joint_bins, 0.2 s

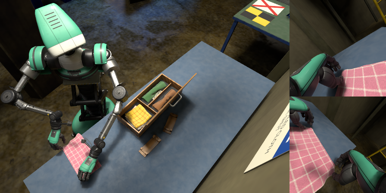R joints 71 40 -81 110 28 -84 97, 532 -96 848, 10 12 -99, 92 -40 4, 23, tips 15 28 124, 21 65 126, 4 66 125, -13 66 122, -27 68 110. L joints 83 25 -100 56 51 -3 38, 741 62 849, 43 -26 -87, -74 45 -50, 22, tips 15 -28 125, 21 -66 125, 4 -65 125, -12 -66 122, -27 -68 109. Torso joints 238. Base. Camera 1021 388 2069, -56 7 -82, 9 100 2

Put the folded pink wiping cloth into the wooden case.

128 129 129 127 128 129 127 61 128 128 128 128 128 128 128 128 128 128 128 128 128 128 128 129 125 125 125 130 129 129 59 128 128 128 128 128 128 128 128 128 128 128 128 128 128 128 128 128 128 128
